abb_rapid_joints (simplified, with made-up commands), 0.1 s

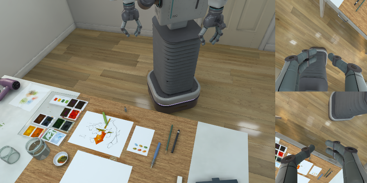R joints 46 137 -29 127 -51 79 97, 331 -413 311, 0 0 -100, 0 100 0, 27, tips 0 -25 145, 12 19 146, -12 19 146. L joints 150 -1 -120 83 143 -75 153, 561 -68 320, 0 0 -100, 0 -100 0, 29, tips 0 27 145, 12 -20 146, -12 -20 146. Torso joints 180. Camera 1287 -560 873, -67 10 -74, 23 97 -8
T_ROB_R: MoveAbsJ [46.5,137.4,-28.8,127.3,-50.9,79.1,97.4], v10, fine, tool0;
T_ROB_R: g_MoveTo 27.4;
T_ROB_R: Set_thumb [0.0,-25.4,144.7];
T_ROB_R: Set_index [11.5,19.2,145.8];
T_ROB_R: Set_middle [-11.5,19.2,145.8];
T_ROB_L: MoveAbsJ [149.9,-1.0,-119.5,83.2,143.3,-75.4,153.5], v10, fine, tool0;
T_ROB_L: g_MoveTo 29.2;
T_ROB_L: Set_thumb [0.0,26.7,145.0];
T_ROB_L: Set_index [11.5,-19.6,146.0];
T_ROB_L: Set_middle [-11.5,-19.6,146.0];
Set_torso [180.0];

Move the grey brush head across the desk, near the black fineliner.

T_ROB_R: g_MoveTo 17.5;
T_ROB_R: Set_thumb [0.0,-15.4,142.7];
T_ROB_R: Set_index [11.5,14.2,144.7];
T_ROB_R: Set_middle [-11.5,14.2,144.7];
T_ROB_L: g_MoveTo 20.4;
T_ROB_L: Set_thumb [0.0,18.7,143.0];
T_ROB_L: Set_index [11.5,-15.6,145.0];
T_ROB_L: Set_middle [-11.5,-15.6,145.0];
